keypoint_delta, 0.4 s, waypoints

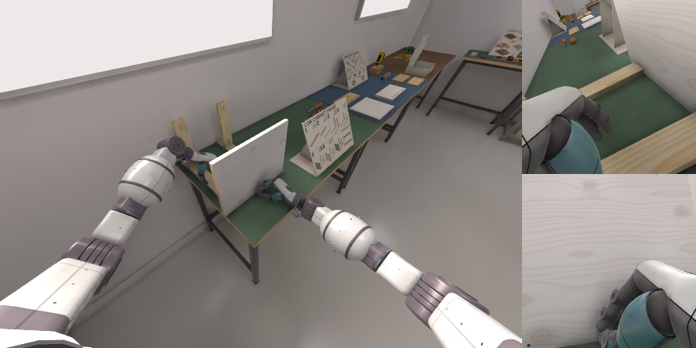R 1 711 564, -83 53 19, -21 -60 78, 0, tips 21 49 151, 33 63 154, 8 64 154. L -235 680 637, 12 98 -12, -71 0 -70, 75, tips 21 -10 153, 34 -106 155, 9 -106 154. Base. Head 2 46. Camera 1537, 0 72 70, 100 0 0

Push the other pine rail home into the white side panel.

R562500560501500499501500499t502511497i498495498m501495498 L500500499497499499503499505t499500500i500500500m501500500 B500500500
